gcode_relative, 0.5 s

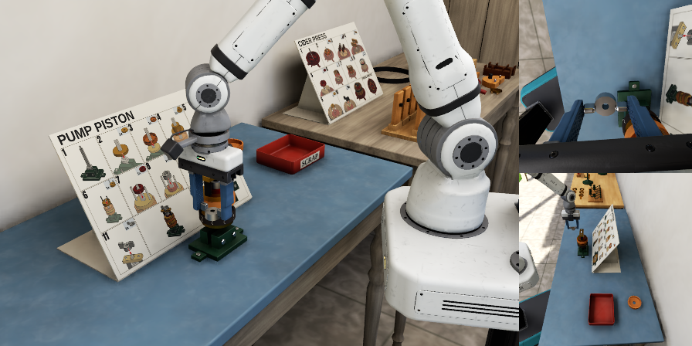R 490 135 152, 0 0 -100, 91 -42 0, 55. Base. Camera 259 999 647, 15 -89 -43, -99 -17 0

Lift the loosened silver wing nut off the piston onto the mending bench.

G91 G1 X-1.8 Y11.4 Z-112.3 A-0.1 B0.0 C-1.0 S44.0
